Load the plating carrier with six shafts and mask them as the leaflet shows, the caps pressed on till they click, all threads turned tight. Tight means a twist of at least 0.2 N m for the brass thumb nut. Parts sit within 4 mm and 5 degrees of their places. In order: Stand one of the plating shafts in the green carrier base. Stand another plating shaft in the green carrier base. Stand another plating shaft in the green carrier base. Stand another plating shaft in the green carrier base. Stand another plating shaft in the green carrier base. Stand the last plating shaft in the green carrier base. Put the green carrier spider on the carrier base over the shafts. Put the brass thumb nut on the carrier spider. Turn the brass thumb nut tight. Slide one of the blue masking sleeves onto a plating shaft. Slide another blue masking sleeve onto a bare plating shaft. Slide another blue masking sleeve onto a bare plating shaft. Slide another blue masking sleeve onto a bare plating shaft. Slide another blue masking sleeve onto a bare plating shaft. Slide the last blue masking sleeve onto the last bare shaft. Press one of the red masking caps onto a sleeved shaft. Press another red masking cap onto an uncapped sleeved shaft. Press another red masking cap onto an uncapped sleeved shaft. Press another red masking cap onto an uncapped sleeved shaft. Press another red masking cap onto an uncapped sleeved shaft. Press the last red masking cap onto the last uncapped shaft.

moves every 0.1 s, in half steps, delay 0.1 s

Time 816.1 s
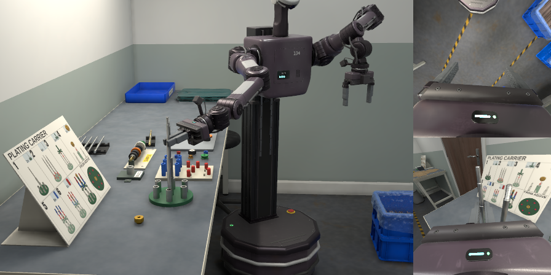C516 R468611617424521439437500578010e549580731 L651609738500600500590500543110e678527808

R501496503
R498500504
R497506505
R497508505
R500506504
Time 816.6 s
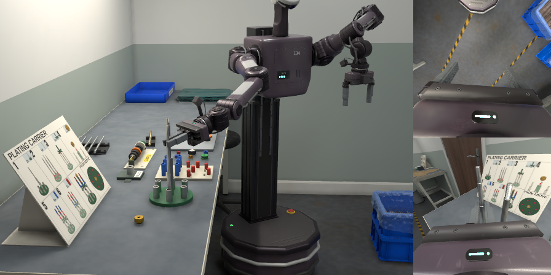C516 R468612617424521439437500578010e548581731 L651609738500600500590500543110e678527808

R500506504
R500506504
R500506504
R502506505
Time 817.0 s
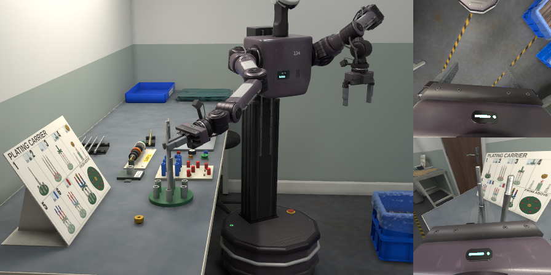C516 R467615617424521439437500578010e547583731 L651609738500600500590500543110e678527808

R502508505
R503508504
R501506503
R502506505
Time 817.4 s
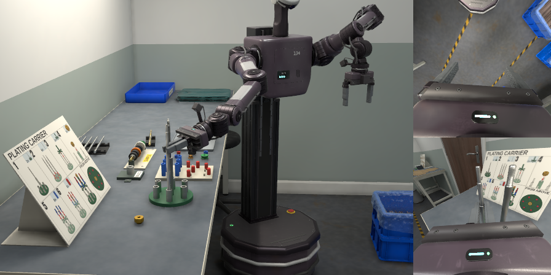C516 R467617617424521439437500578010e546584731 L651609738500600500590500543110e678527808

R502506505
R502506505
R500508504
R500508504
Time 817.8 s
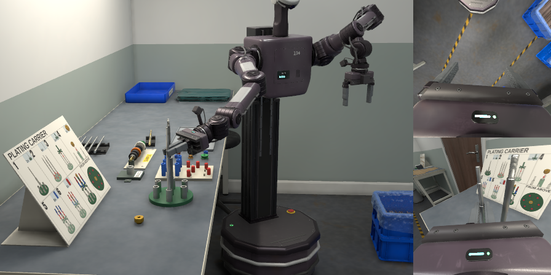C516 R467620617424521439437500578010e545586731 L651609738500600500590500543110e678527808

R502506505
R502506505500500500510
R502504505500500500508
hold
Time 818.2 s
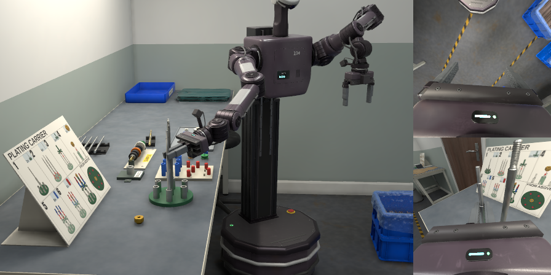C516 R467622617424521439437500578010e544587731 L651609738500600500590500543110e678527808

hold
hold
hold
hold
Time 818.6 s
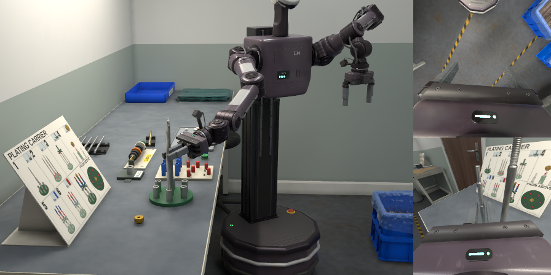C516 R467622617424521439437500578018e544587731 L651609738500600500590500543110e678527808

hold
hold
hold
hold
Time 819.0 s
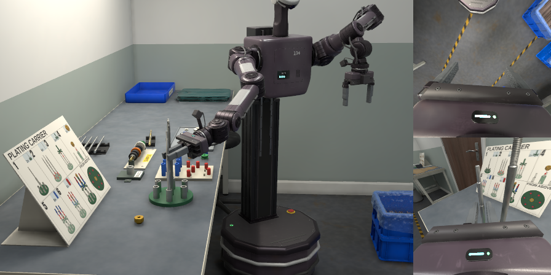C516 R467622617424521439437500578018e544587731 L651609738500600500590500543110e678527808

R502494505
hold
hold
hold
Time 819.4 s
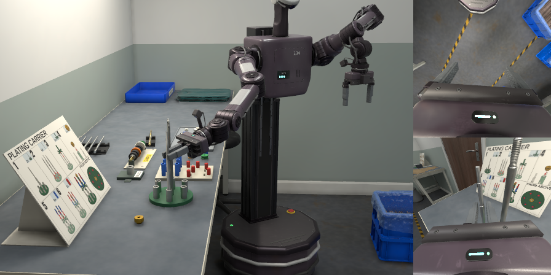C516 R467622617424521439437500578018e545587731 L651609738500600500590500543110e678527808

hold
R510496512
R520494522
R528492541496502498500
R531490563492506494500
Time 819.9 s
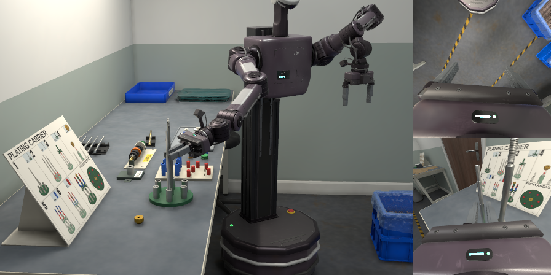C516 R470622620424521439437500578018e554585733 L651609738500600500590500543110e678527808

R527490584490512488500e585468523
R520490600488516485500
R513492615485520481500
R509492617481522479500
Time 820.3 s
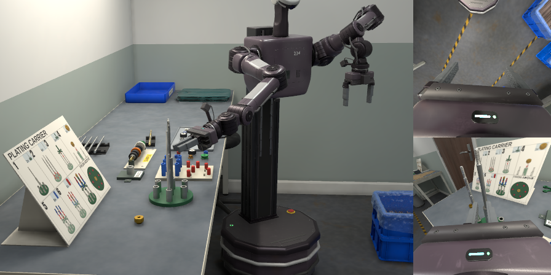C516 R476620639421524444445513583018e573577740 L651609738500600500590500543110e678527808

R508492616481522479500
R508494616482522477500
R508494616482522477500
R508494616481522479500e532438534
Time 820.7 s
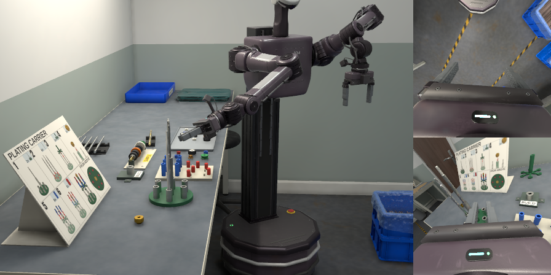C516 R477619664417530453462532587018e586566748 L651609738500600500590500543110e678527808

R501494615481524479500e511416526
R492498611482524477500e490408515
R475506602482522477500e473418504
R456512594482520477500e466444492
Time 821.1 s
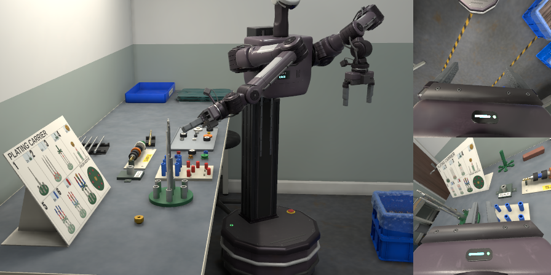C516 R477618688416538462483549586018e585548753 L651609738500600500590500543110e678527808

R439518588484520478500e461468480
R427520584483522480500e448476469
R422524581481522479500e444490464
R422522581482522477500e440494464
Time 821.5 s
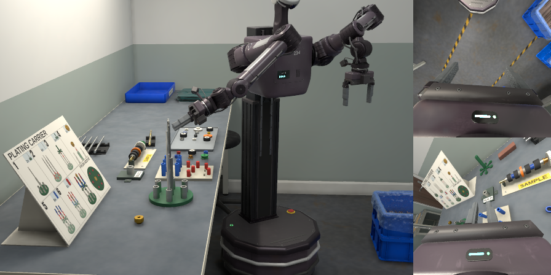C516 R463623707417547469505561579018e574542747 L651609738500600500590500543110e678527808

R422520581482520477500e426488464
R422520581481520479500e412482466
R422520581483520480500
R425520580481520479500
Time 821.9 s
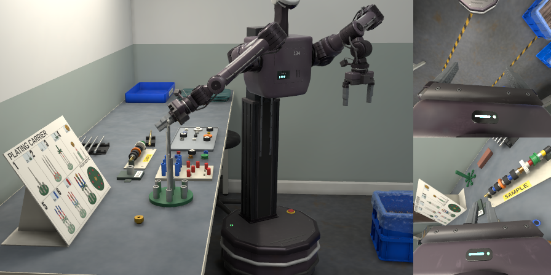C516 R445628725421556475527568568018e555539739 L651609738500600500590500543110e678527808

R425520580481520479500
R425520580482520477500
R425520580482520477500
R425520580483522480500
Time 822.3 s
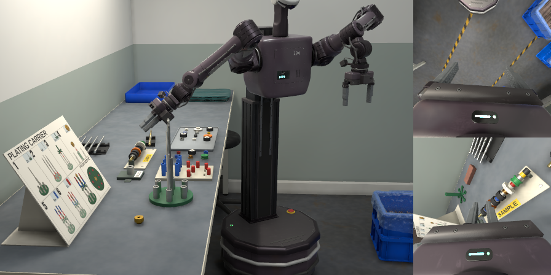C516 R428633742428566479549570552018e529537738 L651609738500600500590500543110e678527808

R426520579483520480500e381496526
R426520579481520479500e379500539
R425520580481520479500
R426518579481520479500
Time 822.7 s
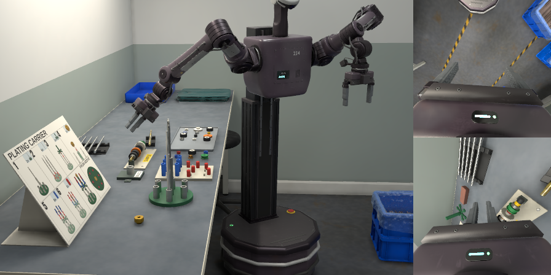C516 R411638759436574480566567533018e503538745 L651609738500600500590500543110e678527808

R427518577481520479500
R427520577481520479500
R429522572485518481500
R439522561486516484500
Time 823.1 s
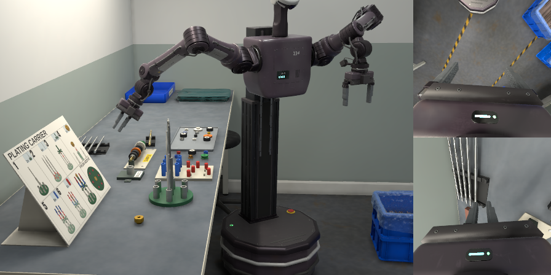C516 R395643776445581478580558514018e483548756 L651609738500600500590500543110e678527808

R453522543490512488500
R466522527494508495500
R479516514496504498500
R490508506
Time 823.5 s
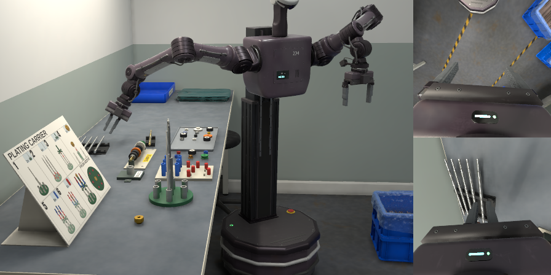C516 R385649784450584477585552504018e474556764 L651609738500600500590500543110e678527808

R497502501
hold
hold
hold
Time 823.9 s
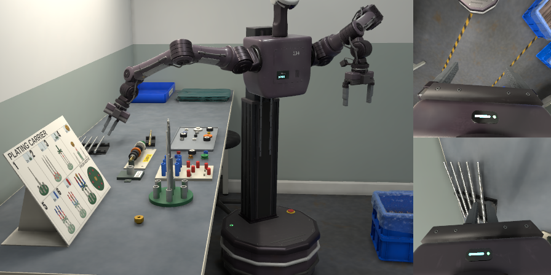C516 R384649784450584477585552503018e474557764 L651609738500600500590500543110e678527808

hold
hold
R500500500
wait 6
R496504503
R492512503
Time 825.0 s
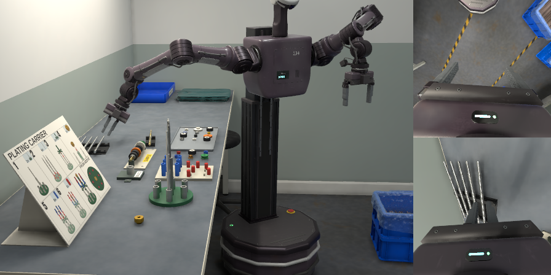C516 R384650784450584477585552503018e474557764 L651609738500600500590500543110e678527808

R488522501
R482530500
R479532501
R481530502
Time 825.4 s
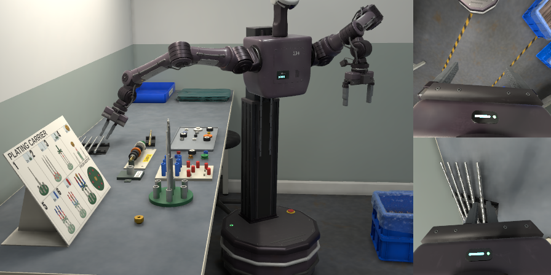C516 R381656783450584477585552503018e471562767 L651609738500600500590500543110e678527808

R487524503
R492514503
R497504501
hold
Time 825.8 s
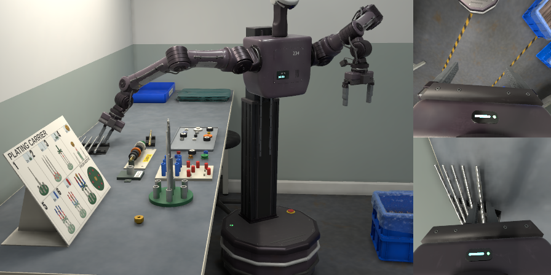C516 R378660783450584477585552503018e470564769 L651609738500600500590500543110e678527808

hold
R499498502500502500482
hold
hold
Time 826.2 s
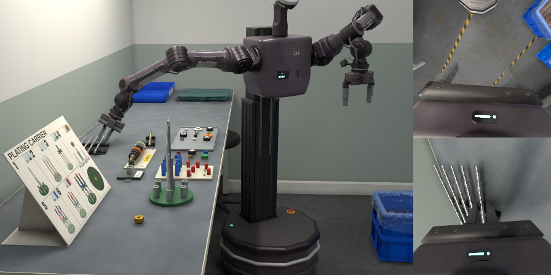C516 R378660783450584478585552503018e470564769 L651609738500600500590500543110e678527808

hold
hold
hold
hold
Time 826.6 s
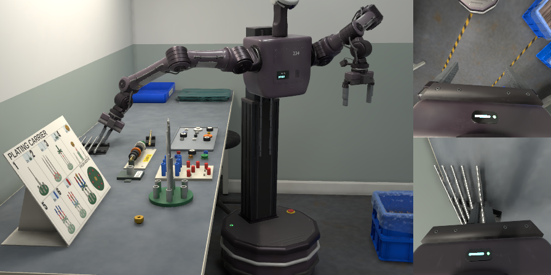C516 R378660783450584478585552503010e470564769 L651609738500600500590500543110e678527808

hold
R501488503
R502474501499498502500
R506456492500494504500
R515444479503488508500
R525440456507478517500
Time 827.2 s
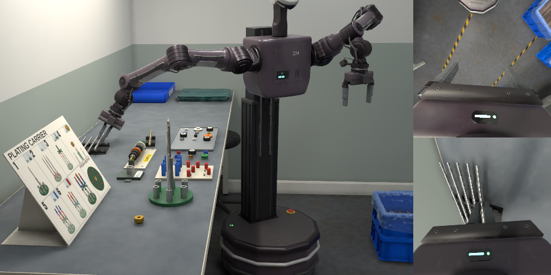C516 R378654782449583477584554506010e472559765 L650609738500600500590500543110e678527808

R536444435510468523500
R545448417514460530500
R550452407516456535500
R554454404516454535500
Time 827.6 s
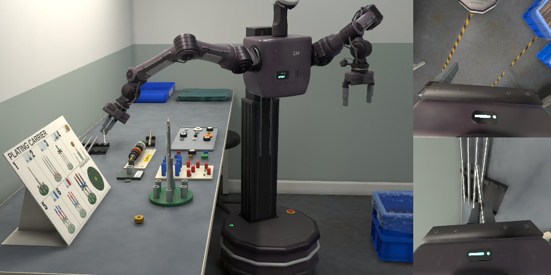C516 R387642766440574470567567532010e484547755 L651609738500600500590500543110e678527808

R554454404516452535500
R554452404516452535500
R555454402516452535500e563486461
R556454400516452535500e565494461
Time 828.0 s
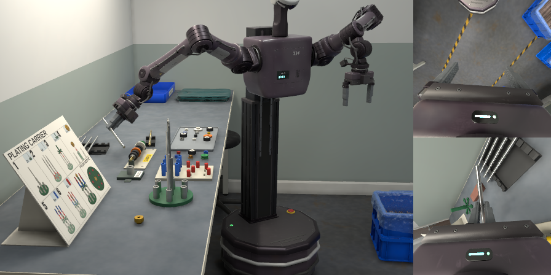C516 R399632744435562456530575559010e498541746 L651609738500600500590500543110e678527808

R558454401516452535500
R559456402514452534500
R559458402514452534500
R559462402516452535500
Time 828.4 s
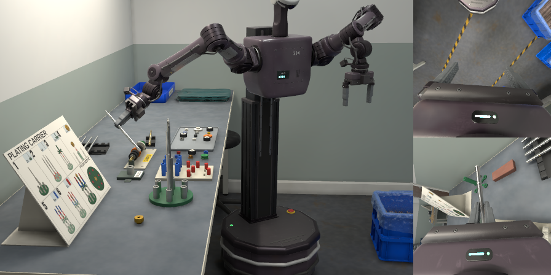C516 R411623721439551439486568572010e512541740 L651609738500600500590500543110e678527808

R560466401516454535500
R561470399514452534500
R563470400516452535500
R564470402516452535500
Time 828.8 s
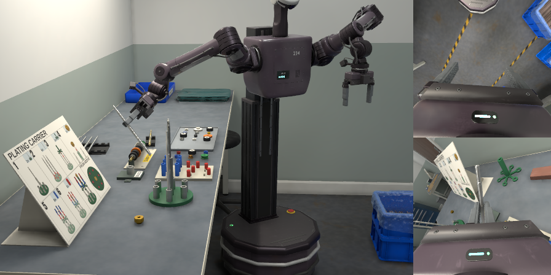C516 R425617698451545425444550566010e525546735 L651609738500600500590500543110e678527808

R564470402516452535500
R564470402514452534500
R563470404514454534500
R559474411515458532500
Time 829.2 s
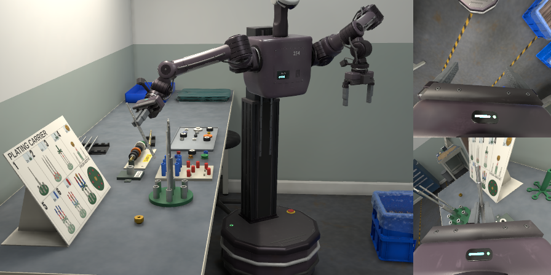C516 R439611676469544416413523544010e533553732 L651609738500600500590500543110e678527808

R553476424512462529500
R539482446507470522500
R525486468504482513500
R511492488504492506500
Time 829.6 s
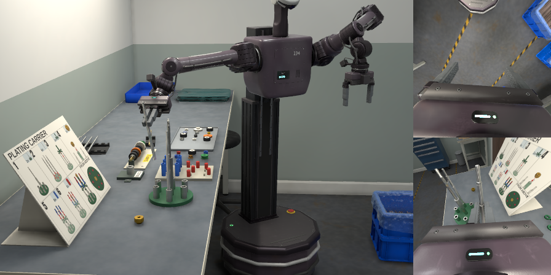C516 R449607660482547413402502521010e535557731 L651609738500600500590500543110e678527808

R505494498
hold
hold
hold
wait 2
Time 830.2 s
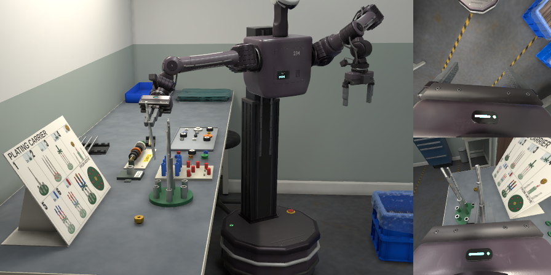C516 R450607659483547414402500519010e536557730 L651609738500600500590500543110e678527808

hold
hold
hold
R500494504
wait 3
R511498497493500501500
R522500484485500503500
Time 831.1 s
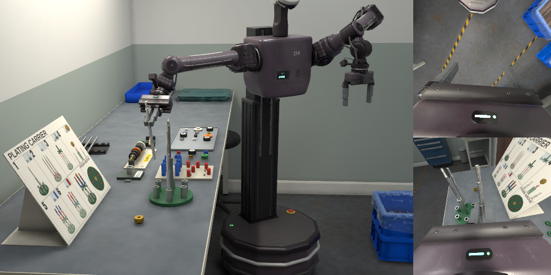C516 R450606659483547413402500519010e536557731 L651609738500600500590500543110e678527808

R533500470477500506500
R544502458472500506500
R541502447472500506500
R532500438476500503500
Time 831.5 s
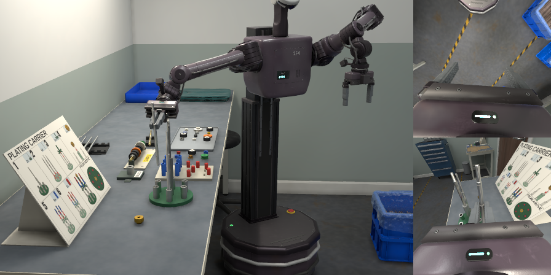C516 R457608650482530406402500519010e541554731 L651609738500600500590500543110e678527808

R512498432486500502500
R495498432495500502500
R489498434497500501500
R489500438
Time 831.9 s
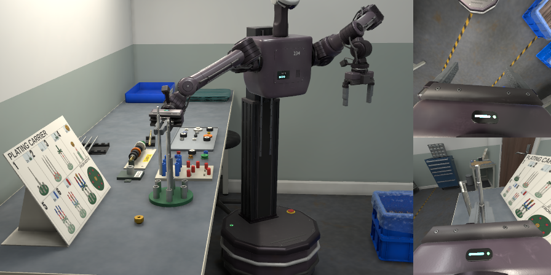C516 R459608635482521404402500519010e535555731 L651609738500600500590500543110e678527808

R490502450
R492504467
R495506484
R498504495
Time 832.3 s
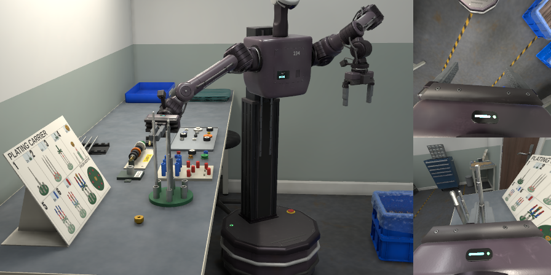C516 R457610624482520404402500519010e529559730 L651609738500600500590500543110e678527808

R500500500
R501498503
hold
hold
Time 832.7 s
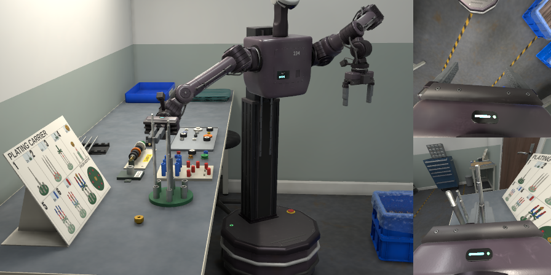C516 R457611623482520404402500519010e528560730 L651609738500600500590500543110e678527808

hold
R500498504
R502500505
R503502504
R503506504
R500508504
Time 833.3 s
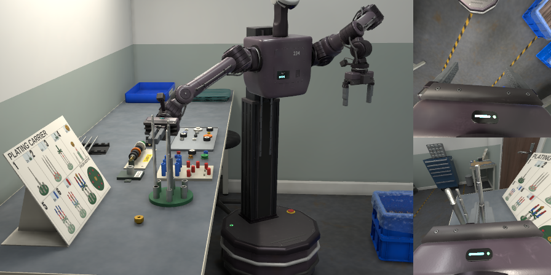C516 R457612623482520404402500519010e528561730 L651609738500600500590500543110e678527808

R500508504
R500510504
R501516503
R500500500500500500500
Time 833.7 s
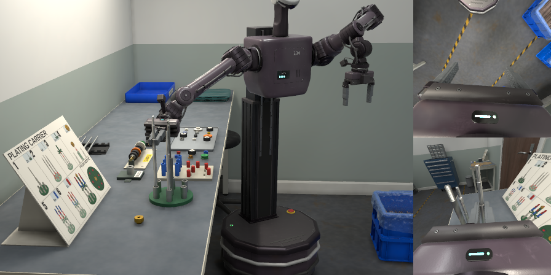C516 R457612624482519404402500519010e528562730 L651609739500600500590500543110e678527808

R499500502
hold
hold
hold
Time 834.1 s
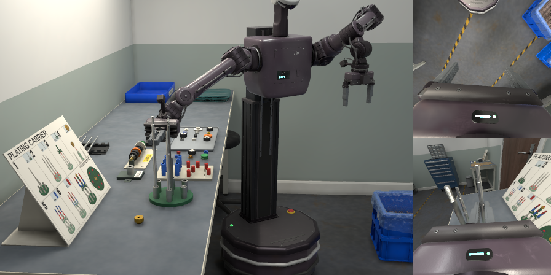C516 R457612623482519404402500519010e528561730 L651609738500600500590500543110e678527808

hold
R500498504503502499500
R500496504
R501492503503500499500
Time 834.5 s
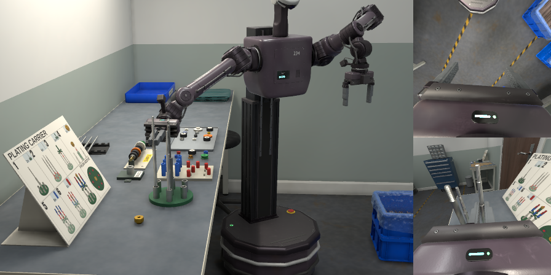C516 R457612623481520404402500519010e528561730 L651609738500600500590500543110e678527808

R501488503503500499500
R502486501
hold
R504492502
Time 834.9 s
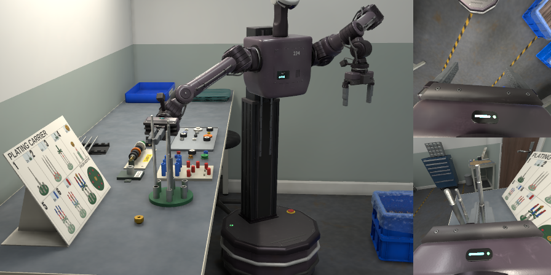C516 R457611623481522404402500519010e528560730 L651609738500600500590500543110e678527808

hold
hold
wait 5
R501498503
R502500501
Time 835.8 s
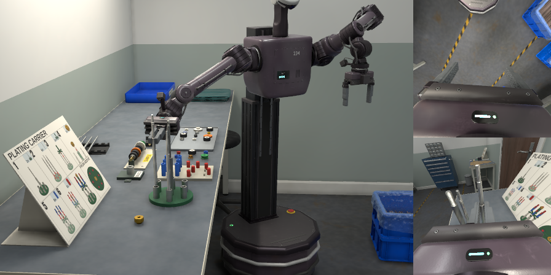C516 R457611623481521404402500519010e528560730 L651609738500600500590500543110e678527808

R501504503
R501506503
R501508503
R501508503
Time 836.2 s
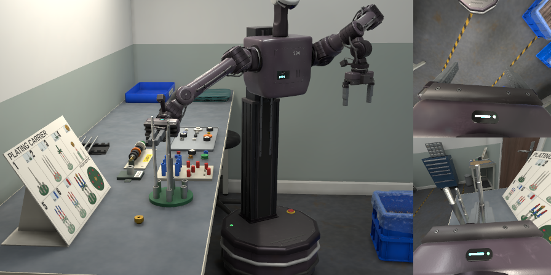C516 R457613622481521404402500519010e528562730 L651609738500600500590500543110e678527808

R500510504
R500508504
R501506503
R503506504
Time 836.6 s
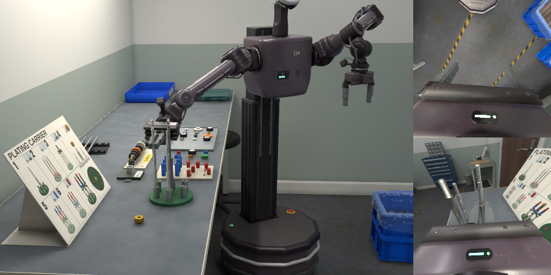C516 R457616622481521404402501519010e527563730 L651609738500600500590500543110e678527808

R503506504
R503508504
R501508503
R500508504
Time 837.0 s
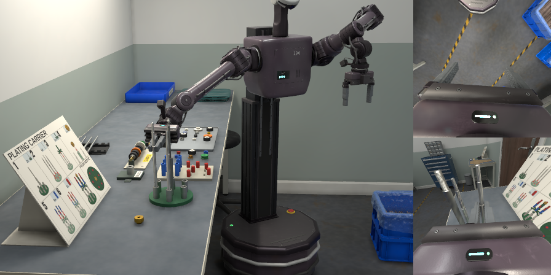C516 R457618622481521404402500519010e527565730 L651609738500600500590500543110e678527808

R500506504
R503506504
R503506504
R501508503
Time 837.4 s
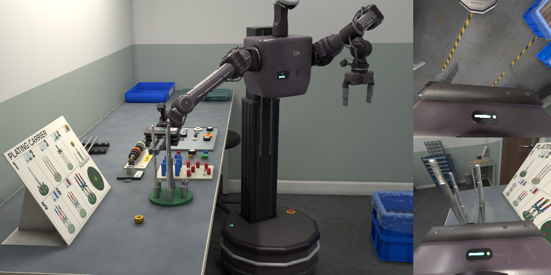C516 R457620622481521404402500519010e526566730 L651609738500600500590500543110e678527808

R500508504500500500510
R500504504500500500508
hold
hold
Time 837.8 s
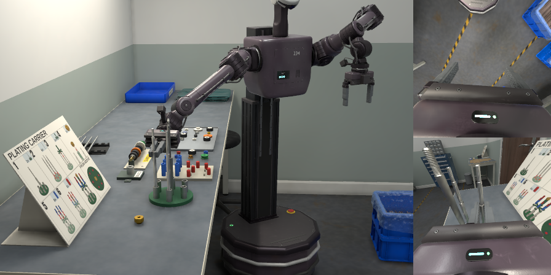C516 R457622622481521404402500519018e526567730 L651609738500600500590500543110e678527808

hold
hold
hold
hold
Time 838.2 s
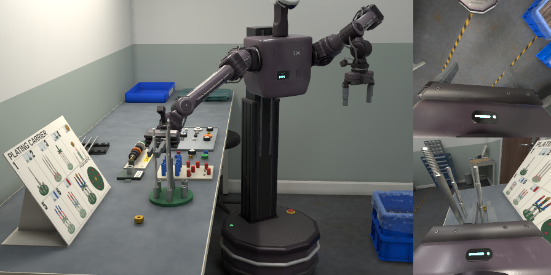C516 R457622622481522404402500519018e526567730 L651609738500600500590500543110e678527808

hold
hold
hold
R504494513
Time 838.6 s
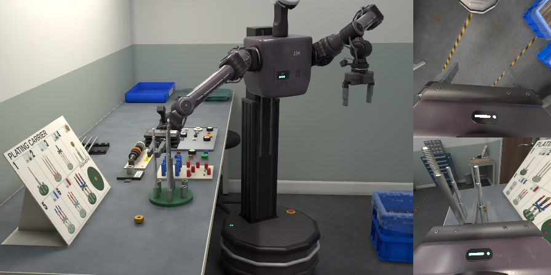C516 R457622622481522404402500519018e526567730 L651609738500600500590500543110e678527808

R507492526500502500500
R504482540497506496500
R498472555496510491500
R482470570493516483500
